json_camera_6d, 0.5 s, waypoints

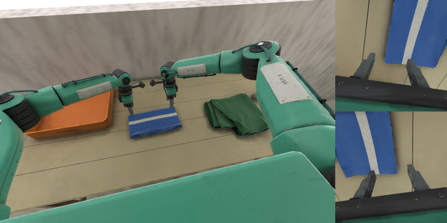R 13 -58 786, 4 71 70, -26 -67 70, 65. L -211 -11 751, 4 71 70, 26 67 -69, 65. Base. Head -12 52. Camera 659, 0 -61 -79
{"right": {"position": [0.013, -0.058, 0.786], "rotation": [-0.965, 0.206, -0.161, -0.259, -0.668, 0.697], "gripper": 0.065}, "left": {"position": [-0.211, -0.011, 0.751], "rotation": [0.965, -0.208, 0.159, 0.259, 0.671, -0.694], "gripper": 0.065}, "base": [0.000, 0.000, 0.000], "head": [-0.209, 0.906]}

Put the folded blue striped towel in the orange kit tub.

{"right": {"position": [0.013, -0.023, 0.825], "rotation": [-0.965, 0.205, -0.161, -0.258, -0.669, 0.697], "gripper": 0.065}, "left": {"position": [-0.209, 0.023, 0.789], "rotation": [0.965, -0.207, 0.162, 0.260, 0.665, -0.700], "gripper": 0.065}, "base": [0.000, 0.000, 0.000], "head": [-0.210, 0.906]}
